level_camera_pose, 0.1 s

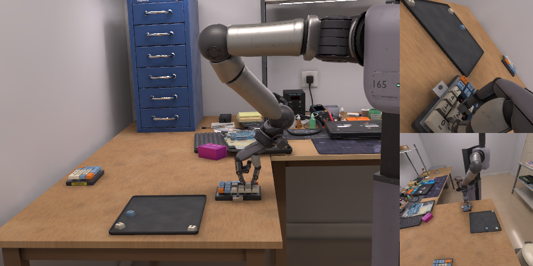R 113 418 1265, 0 100 0, -99 0 11, 7, tips 13 24 105, 13 50 106, 6 37 58, -8 34 52. Base. Camera 464, -1 21 98, 100 5 0
R528605566500600500401500511007t500500500i500500500m500500500r500500500 B500500500

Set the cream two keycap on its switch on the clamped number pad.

R528602566500600500401500511013t500496500i500504500m500500501r500500501
